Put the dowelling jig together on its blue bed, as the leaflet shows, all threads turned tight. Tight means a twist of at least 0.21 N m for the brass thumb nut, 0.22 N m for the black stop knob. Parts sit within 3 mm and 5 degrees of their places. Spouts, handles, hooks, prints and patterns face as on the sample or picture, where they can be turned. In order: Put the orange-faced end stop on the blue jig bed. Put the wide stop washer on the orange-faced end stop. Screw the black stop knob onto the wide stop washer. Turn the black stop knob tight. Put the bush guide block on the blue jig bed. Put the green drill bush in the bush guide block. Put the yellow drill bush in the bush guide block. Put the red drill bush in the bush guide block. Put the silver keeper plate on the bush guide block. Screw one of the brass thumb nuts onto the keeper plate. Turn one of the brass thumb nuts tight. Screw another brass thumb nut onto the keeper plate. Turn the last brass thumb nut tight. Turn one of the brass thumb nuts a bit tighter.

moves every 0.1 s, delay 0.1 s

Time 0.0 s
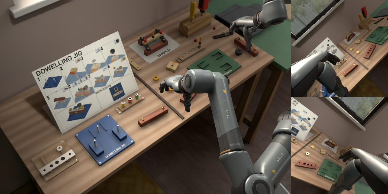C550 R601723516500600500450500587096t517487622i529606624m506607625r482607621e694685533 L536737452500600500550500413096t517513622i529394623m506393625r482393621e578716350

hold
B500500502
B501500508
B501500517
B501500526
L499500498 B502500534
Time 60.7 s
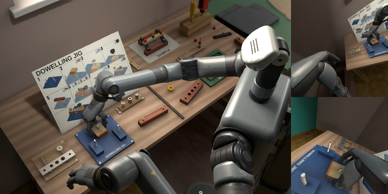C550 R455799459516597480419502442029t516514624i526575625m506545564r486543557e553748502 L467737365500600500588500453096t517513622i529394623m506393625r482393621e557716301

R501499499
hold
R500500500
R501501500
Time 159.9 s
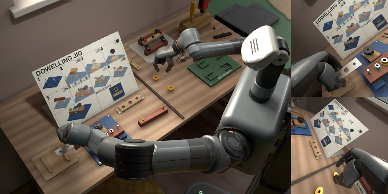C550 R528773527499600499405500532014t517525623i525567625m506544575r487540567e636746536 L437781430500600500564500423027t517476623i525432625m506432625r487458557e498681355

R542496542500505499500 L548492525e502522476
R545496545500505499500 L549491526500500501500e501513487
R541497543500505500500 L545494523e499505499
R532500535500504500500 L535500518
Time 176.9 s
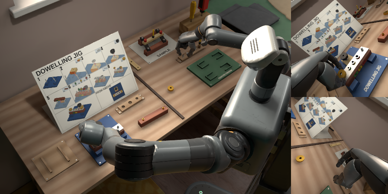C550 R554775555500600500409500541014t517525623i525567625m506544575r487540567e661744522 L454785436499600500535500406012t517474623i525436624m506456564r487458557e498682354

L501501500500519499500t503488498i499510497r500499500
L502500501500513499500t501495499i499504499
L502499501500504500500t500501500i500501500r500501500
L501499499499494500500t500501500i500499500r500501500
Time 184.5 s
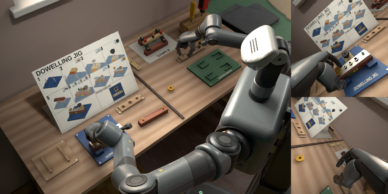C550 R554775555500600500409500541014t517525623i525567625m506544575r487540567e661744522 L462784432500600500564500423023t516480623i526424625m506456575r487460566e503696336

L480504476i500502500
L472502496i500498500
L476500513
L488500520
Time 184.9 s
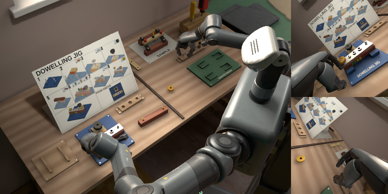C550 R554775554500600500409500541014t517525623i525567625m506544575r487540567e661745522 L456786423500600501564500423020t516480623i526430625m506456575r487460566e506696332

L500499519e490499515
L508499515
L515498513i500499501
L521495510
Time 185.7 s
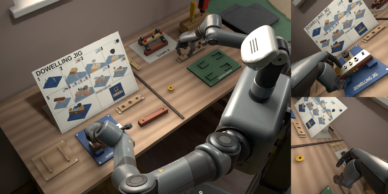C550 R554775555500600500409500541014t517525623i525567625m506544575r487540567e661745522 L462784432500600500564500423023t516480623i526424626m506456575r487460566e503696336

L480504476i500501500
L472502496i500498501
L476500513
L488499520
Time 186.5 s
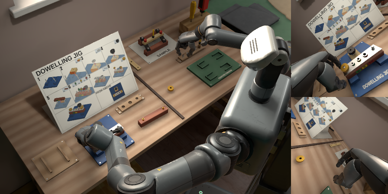C550 R553775554500600500409500541014t517525623i525567625m506544575r487540567e661744522 L453786431500600500565500424022t516480623i526426625m506456575r487460566e501696339

Li500504499
Li499505499
Li499506499
Li499507499
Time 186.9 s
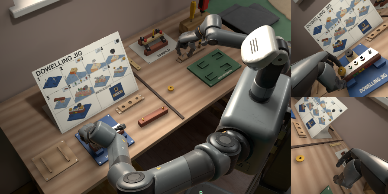C550 R554775555500600500409500541014t517525623i525567625m506544575r487540567e661744522 L455786433500600500564500423023t516480623i526424625m506456575r487460566e500696339

hold
Li499508499
Li499508499
Li499509499
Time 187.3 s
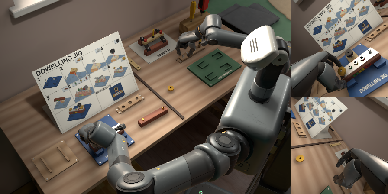C550 R554775555500600500409500541014t517525623i525567625m506544575r487540567e661744522 L455786433500600500564500423023t516480623i526425625m506456575r487460566e500696340

hold
L506498499i499509498
L514496499i499509498
L521496496i499510498
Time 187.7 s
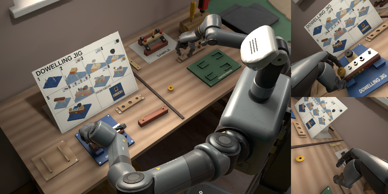C550 R553775555500600500409500541014t517525623i525567625m506544575r487540567e661744522 L456785434500600500564500423023t516480623i526425625m506456575r487460566e500696339

L523498486i499512498
L515501476i499512498
L497504470
L481504477i500496501
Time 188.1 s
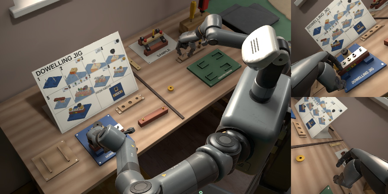C550 R554775555500600500409500541014t517525623i525567625m506544575r487540567e661744522 L463785427500600500564500423017t516480623i525436623m506456575r487460566e505696333

L472503495i501492501
L475500512i501493501
L487499521e486498519
L500499521
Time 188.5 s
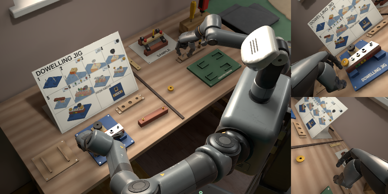C550 R553775555500600500409500541014t517525623i525567625m506544575r487540567e661744522 L453786426500600500564500423021t516480623i526429624m506456575r487460566e504696334

L508499516
L515498513
L521496508i500502500
L524495499
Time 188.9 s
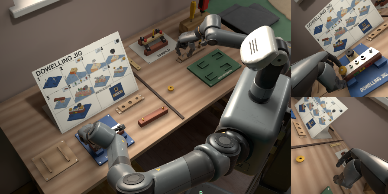C550 R553775555500600500409500541014t517525623i525567625m506544575r487540567e661744522 L456785433500600500564500424023t516480623i526423625m506456575r487460566e501696339

L524498487i499507500
L515502477i499509499
L497505470i499509499
L481504476i500501499
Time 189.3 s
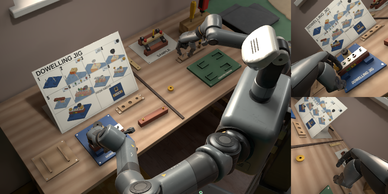C550 R554775555500600500409500541014t517525623i525567625m506544575r487540567e661744522 L463785427500600500564500423020t516480623i526429625m506456575r487460566e505696333

L472503495i500498500
L475500513e486497519
L487499520
L500499519i500499500
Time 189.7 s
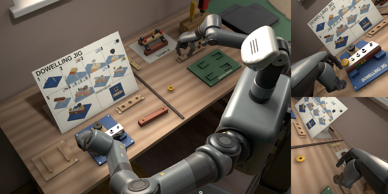C550 R553775555500600500409500541014t517525623i525567625m506544575r487540567e661744522 L453786426500600500564500423021t516480623i526429625m506456575r487460566e504696335

L509499516
L515499512
L521496509i500502500
L523495500i499506500
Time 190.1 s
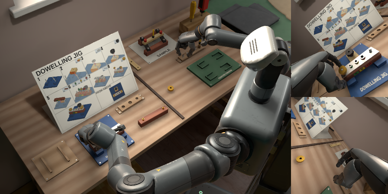C550 R553775554500600500409500541014t517525623i525567625m506544575r487540567e661744522 L456785433500600500564500424024t516480623i526422625m506456575r487460566e501696339

L524499488i499508499
L516502477i499510499
L497504470i499509499
L480504476i500501500
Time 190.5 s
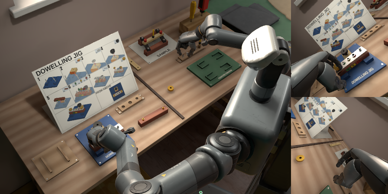C550 R554775555500600500409500541014t517525623i525567625m506544575r487540567e661744522 L463785427500600500564500423020t516480623i526430625m506456575r487460566e505697333

L472503495i500498500
L475500513i500497500e486497519
L488499520
L500499519
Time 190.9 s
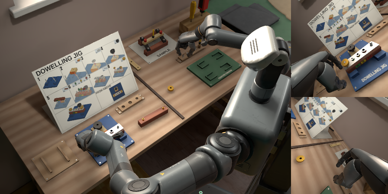C550 R553775555500600500409500541014t517525623i525567625m506544575r487540567e661744522 L453786427500600500564500423021t516480623i526429625m506456575r487460566e504696335

L508499515
L514498512
L521496509i500502500
L524496501
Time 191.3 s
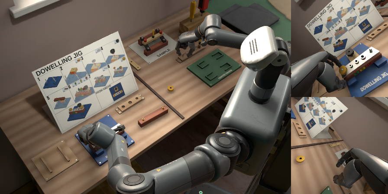C550 R553775554500600500409500541014t517525623i525567625m506544575r487540567e661744522 L456785433500600500565500424024t516480623i526422625m506456575r487460566e501696339

L525499488i499508499
L516502477i499509499
L496504470i499509499
L480504477i500501500
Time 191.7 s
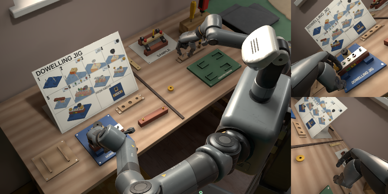C550 R554775555500600500409500541014t517525623i525567625m506544575r487540567e661744522 L463785427500600500564500423021t516480623i526429625m506456575r487460566e505697333

L472503495i500498500
L476500512e487498517
L488499520e486497520
L499499519e490500514
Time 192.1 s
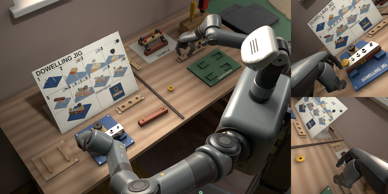C550 R553775555500600500409500541014t517525623i525567625m506544575r487540567e661744522 L453786426500600500564500423021t516480623i526429625m506456575r487460566e504696335

L505499513
L507499509
L503499507
L500500506i500502500
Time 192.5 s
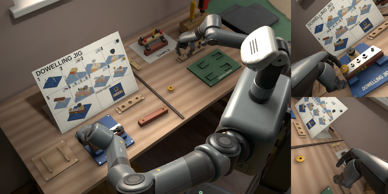C550 R553775554500600500409500541014t517525623i525567625m506544575r487540567e661744522 L453786431500600500565500424022t516480623i526426625m506456575r487460566e501696339

hold
L500500500i500502500
hold
hold
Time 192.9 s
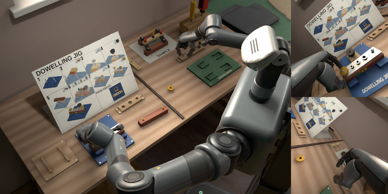C550 R554775555500600500409500541014t517525623i525567625m506544575r487540567e661744522 L453786433500600500564500423021t516480623i526427625m506456575r487460566e500696340

hold
L501493500
L502486501t500503500i500498500
L506480506500501500500t500504500i500496500
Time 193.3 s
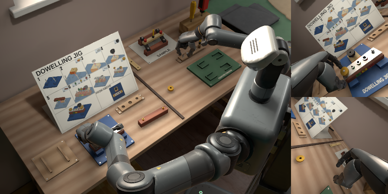C550 R554775555500600500409500541014t517525623i525567625m506544575r487540567e661744522 L453784433500600500564500423021t516480623i526428625m506456575r487460566e500696340

L513480512500502500500
L523488524500504500500
L532499535500506500500e489500519
L539506542500507500500e485502526
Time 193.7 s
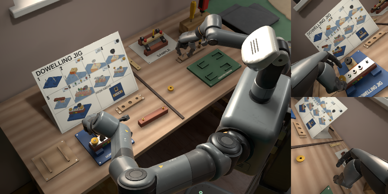C550 R554775554500600500409500541014t517525623i525567625m506544575r487540567e661744522 L461777440500600500561500421027t516483623i526424625m506456575r487460566e500693341

L542507546500508500500
L544507547500508500500
L544506546500507500500
L544506546500507500500e487508543
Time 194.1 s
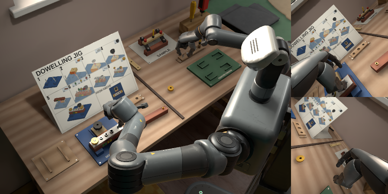C550 R554775555500600500409500541014t517525623i525567625m506544575r487540567e661744522 L479781460500600500551500414027t516483623i526424625m506456575r487460566e493696354

L544507546500508500500
L543507546501508500500
L543506546501508500500e496512548
L543506546500507500500e500510551
